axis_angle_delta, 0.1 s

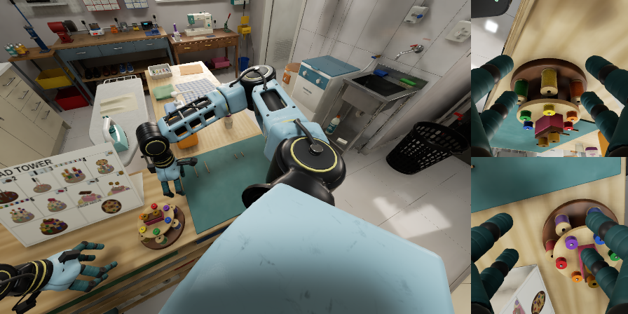R 415 -206 187, 0 0 -100, -66 75 0, 60, tips 18 -38 131, 19 38 131, -19 38 131, -19 -38 131. L 465 86 126, -4 -34 -94, 99 -10 0, 60, tips 19 38 131, 19 -38 131, -19 -38 131, -19 38 131. Base. Head -60 50. Camera 93 -67 684, 32 -55 -77, -86 -51 0

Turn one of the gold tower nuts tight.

done
